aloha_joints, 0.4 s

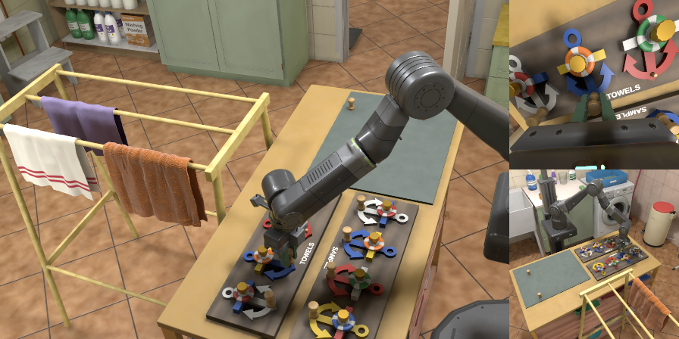R joints -37 60 63 0 56 51, 597 323 59, 0 0 -100, -25 -97 0, 21. Torso joints 537. Base. Camera 179 1142 1109, 39 -67 -64, -90 -41 -12
[-0.645, 1.052, 1.104, -0.001, 0.985, 0.896, 0.19, 0.537, 0.000, 0.000, 0.000]

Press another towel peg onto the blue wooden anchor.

[-0.645, 1.063, 1.102, -0.001, 0.976, 0.896, 0.10, 0.537, 0.000, 0.000, 0.000]
